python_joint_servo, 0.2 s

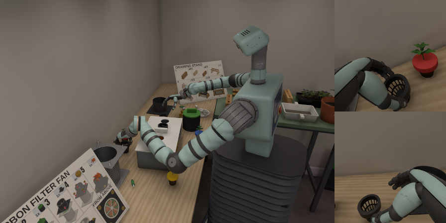R joints 49 58 -52 89 81 -26 63, 600 -178 96, 8 75 -66, 99 -10 0, 67, tips 13 0 104, 18 79 105, 3 79 105. L joints 39 30 -16 86 42 -86 85, 628 252 58, 16 -26 -95, -87 -50 -1, 50, tips 13 -7 104, 20 -70 105, 5 -69 105. Torso joints 247. Base. Camera -124 1075 829, 45 -76 -47, -87 -50 -1
right.servo_j([0.856, 1.017, -0.903, 1.555, 1.422, -0.460, 1.100])
right.gripper.move(0.067)
right.move_thumb(0.013, 0.000, 0.104)
right.move_index(0.018, 0.079, 0.105)
right.move_middle(0.003, 0.079, 0.105)
left.servo_j([0.689, 0.520, -0.271, 1.493, 0.730, -1.506, 1.479])
left.gripper.move(0.050)
left.move_thumb(0.013, -0.007, 0.104)
left.move_index(0.020, -0.070, 0.105)
left.move_middle(0.005, -0.069, 0.105)
torso.move(0.247)
base.move(0.000, 0.000, 0.000)

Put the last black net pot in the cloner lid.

right.move_thumb(0.013, -0.001, 0.104)
left.servo_j([0.693, 0.528, -0.258, 1.525, 0.765, -1.547, 1.473])
left.gripper.move(0.034)
left.move_thumb(0.013, -0.018, 0.105)
left.move_index(0.020, -0.063, 0.105)
left.move_middle(0.005, -0.064, 0.104)
